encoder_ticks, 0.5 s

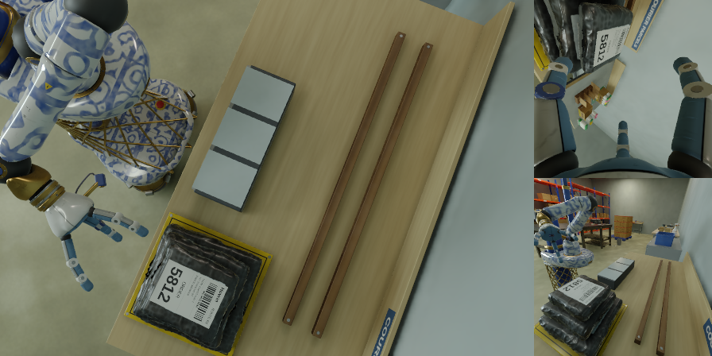R joints -16 45 -101 130 -65 -78 72, 419 -361 1138, 83 -36 -43, 39 -17 90, 142, tips 0 -82 147, 71 41 146, -71 41 147. Torso joints 535. Base. Camera 679 -213 1962, -3 12 -99, 93 36 1
1861,2556,901,3529,1306,1159,2871,142,0,-82,147,71,41,146,-71,41,147,535,0,0,2048

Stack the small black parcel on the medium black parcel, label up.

done
